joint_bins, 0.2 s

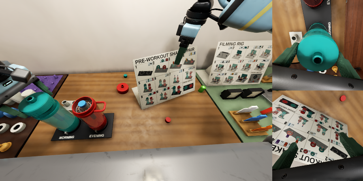R joints 131 37 -87 86 103 -104 -5, 538 -223 306, 0 0 -100, -82 57 0, 98. L joints 147 74 -106 128 106 -97 123, 365 338 242, 0 0 -100, -94 35 0, 85. Torso joints 432. Base. Camera 176 -4 517, 63 -4 -77, -6 -100 0

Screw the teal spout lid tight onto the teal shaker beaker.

128 128 128 128 128 128 128 228 124 129 126 130 124 131 128 174 128 128 128 128
